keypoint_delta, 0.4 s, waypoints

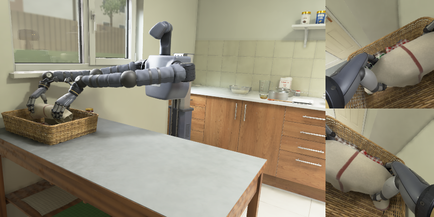R -740 349 1482, 17 98 -6, -52 3 -85, 78, tips 11 1 125, 19 96 124, 4 91 125, -12 87 121, -27 89 109. L -571 350 1378, -20 97 16, 52 -4 85, 60, tips 11 -9 124, 20 -87 125, 4 -81 125, -12 -78 122, -27 -80 109. Base. Camera 463, 1 21 98, 100 -4 0

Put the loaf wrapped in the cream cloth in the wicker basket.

R504516502493499487510499512t504513501i502488501m501499500r500501500l500500500 L502515506490500488505498513t505493500i501505500m500500500r500499500l500499500 B500500500
